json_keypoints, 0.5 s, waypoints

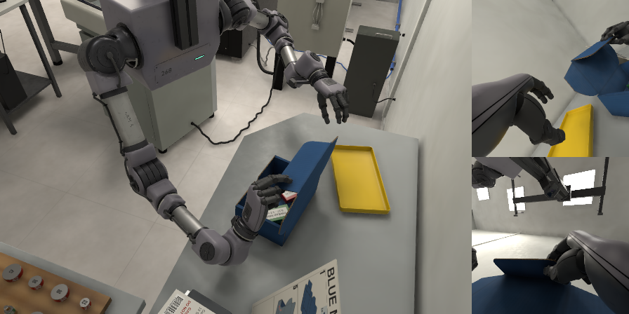R 546 -44 1009, 31 93 21, -35 -10 93, 0, tips 16 45 123, 21 57 126, 5 57 127, -12 43 56, -28 40 50. L 448 301 966, 60 -22 -77, -72 26 -64, 64, tips 15 -7 124, 24 -86 125, 5 -86 125, -11 -40 66, -27 -37 60. Base. Camera 889 -538 1695, -51 48 -71, 68 74 1
{"right": {"points": [508.7, -155.6, 983.0, 549.6, -43.5, 999.4, 542.6, -45.5, 1018.1], "thumb": [16.2, 45.0, 123.2], "index": [21.3, 57.2, 125.6], "middle": [5.0, 56.7, 126.8], "ring": [-11.8, 42.8, 55.9], "little": [-27.7, 40.0, 50.4]}, "left": {"points": [375.6, 327.6, 1057.5, 418.0, 312.5, 938.6, 478.3, 290.4, 992.5], "thumb": [15.1, -7.5, 124.5], "index": [24.1, -86.3, 125.4], "middle": [5.0, -86.3, 125.1], "ring": [-11.3, -40.4, 65.8], "little": [-27.0, -37.5, 59.7]}, "base": [0.0, 0.0, 0.000]}

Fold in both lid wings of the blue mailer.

{"right": {"points": [525.9, -151.9, 958.4, 561.9, -40.4, 986.3, 551.7, -43.3, 1003.5], "thumb": [20.8, 71.4, 109.1], "index": [20.3, 42.6, 120.1], "middle": [5.0, 36.4, 115.7], "ring": [-11.7, 42.8, 55.8], "little": [-27.4, 39.7, 50.6]}, "left": {"points": [375.6, 327.6, 1057.4, 417.6, 312.4, 938.4, 478.3, 290.2, 992.5], "thumb": [15.2, -7.6, 124.5], "index": [24.5, -86.6, 125.3], "middle": [5.0, -86.1, 125.2], "ring": [-11.5, -40.4, 65.9], "little": [-27.3, -37.4, 59.8]}, "base": [-0.2, 0.0, 0.000]}
